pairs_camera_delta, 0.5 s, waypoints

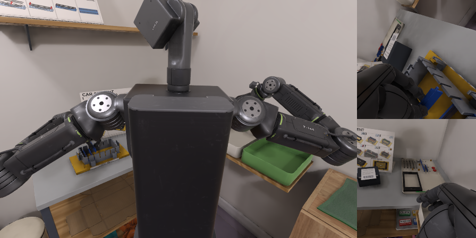R 252 -32 832, -54 81 22, -21 -38 90, 81, tips 13 -10 103, 18 89 104, 3 90 105, -11 90 102, -24 88 86. L -418 133 888, -20 80 57, -78 22 -59, 1, tips 12 -32 105, 20 -46 106, 6 -45 106, -8 -34 53, -18 -34 48. Base. Camera 578, 4 -92 -40

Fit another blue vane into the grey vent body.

R: position x=+0 y=+0 z=+0 thumb thumb_x=+0 thumb_y=+0 thumb_z=+0 index index_x=+0 index_y=+0 index_z=+0 ring ring_x=+0 ring_y=+0 ring_z=+0 | L: position x=+9 y=+16 z=+16 rotation rx=+0.5 ry=-0.4 rz=-0.2 grip=-1 thumb thumb_x=+0 thumb_y=-4 thumb_z=-1 index index_x=+0 index_y=+1 index_z=+0 middle middle_x=+0 middle_y=+2 middle_z=-1 ring ring_x=+0 ring_y=+0 ring_z=+0 little little_x=+0 little_y=+0 little_z=+0 | base forward=+0 left=+0 turn_left=+0.0
